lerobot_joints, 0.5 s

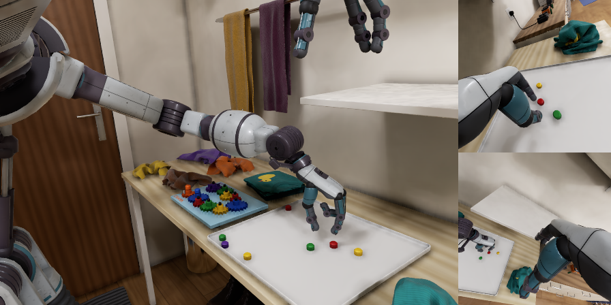R joints 127 77 -92 124 80 -80 48, 566 -353 525, 0 0 -100, 100 0 0, 119, tips 21 -14 152, 30 130 154, 6 130 155. L joints 71 20 -81 84 54 -49 20, 694 -148 58, -6 -5 -100, -67 75 0, 16, tips 21 -33 153, 23 -84 155, 8 -54 93. Torso joints 549. Camera 165 -845 518, 35 90 -26, 92 -38 -8
{"right_j1.pos": 127.1, "right_j2.pos": 77.4, "right_j3.pos": -92.5, "right_j4.pos": 124.2, "right_j5.pos": 80.2, "right_j6.pos": -80.3, "right_j7.pos": 47.7, "right_grip.pos": 100, "right_thumb_x.pos": 21.3, "right_thumb_y.pos": -13.6, "right_thumb_z.pos": 151.9, "right_index_x.pos": 29.9, "right_index_y.pos": 129.6, "right_index_z.pos": 153.6, "right_middle_x.pos": 5.7, "right_middle_y.pos": 130.3, "right_middle_z.pos": 154.5, "left_j1.pos": 70.7, "left_j2.pos": 20.0, "left_j3.pos": -80.7, "left_j4.pos": 84.4, "left_j5.pos": 54.5, "left_j6.pos": -48.8, "left_j7.pos": 19.6, "left_grip.pos": 13, "left_thumb_x.pos": 21.3, "left_thumb_y.pos": -32.8, "left_thumb_z.pos": 153.1, "left_index_x.pos": 23.0, "left_index_y.pos": -83.6, "left_index_z.pos": 155.3, "left_middle_x.pos": 8.5, "left_middle_y.pos": -53.9, "left_middle_z.pos": 92.9, "t1.pos": 548.7}

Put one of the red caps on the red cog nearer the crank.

{"right_j1.pos": 126.9, "right_j2.pos": 77.5, "right_j3.pos": -92.6, "right_j4.pos": 124.2, "right_j5.pos": 80.1, "right_j6.pos": -80.0, "right_j7.pos": 47.6, "right_grip.pos": 100, "right_thumb_x.pos": 21.2, "right_thumb_y.pos": -13.5, "right_thumb_z.pos": 151.9, "right_index_x.pos": 30.0, "right_index_y.pos": 129.5, "right_index_z.pos": 153.6, "right_middle_x.pos": 5.7, "right_middle_y.pos": 130.2, "right_middle_z.pos": 154.5, "left_j1.pos": 70.3, "left_j2.pos": 16.6, "left_j3.pos": -81.0, "left_j4.pos": 79.9, "left_j5.pos": 53.9, "left_j6.pos": -47.3, "left_j7.pos": 18.8, "left_grip.pos": 13, "left_thumb_x.pos": 21.2, "left_thumb_y.pos": -32.2, "left_thumb_z.pos": 153.1, "left_index_x.pos": 22.9, "left_index_y.pos": -83.5, "left_index_z.pos": 155.3, "left_middle_x.pos": 8.4, "left_middle_y.pos": -54.0, "left_middle_z.pos": 92.7, "t1.pos": 549.5}
